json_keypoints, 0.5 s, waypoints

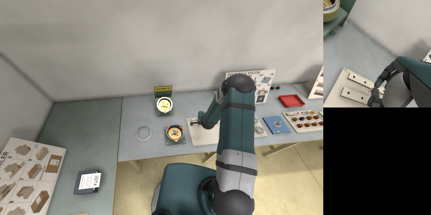R 557 34 880, 7 0 -100, 100 4 7, 0, tips 18 35 107, 19 54 108, 6 44 64. Base. Head 14 55. Camera 10 190 1758, 56 14 -82, 24 -97 0
{"arm": {"points": [548.4, 34.0, 999.9, 547.1, 33.7, 879.5, 567.0, 34.5, 881.0], "thumb": [17.8, 35.2, 106.6], "index": [18.8, 53.7, 107.8], "middle": [6.2, 44.4, 64.2]}, "base": [0.0, 0.0, 0.000], "head": [0.244, 0.959]}

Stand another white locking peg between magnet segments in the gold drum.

{"arm": {"points": [503.8, 138.4, 1018.4, 501.4, 137.7, 898.0, 520.6, 143.2, 899.3], "thumb": [17.7, 36.8, 105.5], "index": [19.2, 51.3, 106.5], "middle": [6.2, 44.3, 68.4]}}
